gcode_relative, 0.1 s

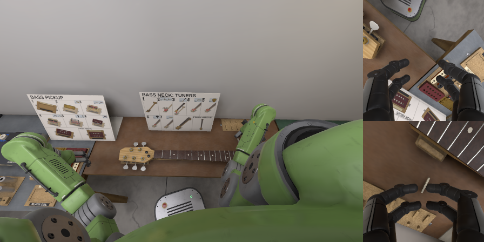R 336 -477 49, 0 0 -100, -28 96 1, 12, tips 18 -16 130, 18 12 129, -18 12 129, -18 -12 129. L 386 410 139, 0 0 -100, -39 92 0, 55, tips 19 36 147, 18 -36 147, -18 -36 147, -18 35 147. Base. Head -16 57. Camera 99 -20 786, 52 -15 -84, -28 -96 0

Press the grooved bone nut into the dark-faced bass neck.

T1 G91 G1 X0.3 Y0.5 Z-1.8 A-0.1 B-0.2 C-2.7 S14.3
T2 G91 G1 X0.0 Y0.0 Z0.0 A0.0 B0.0 C0.0 S55.1
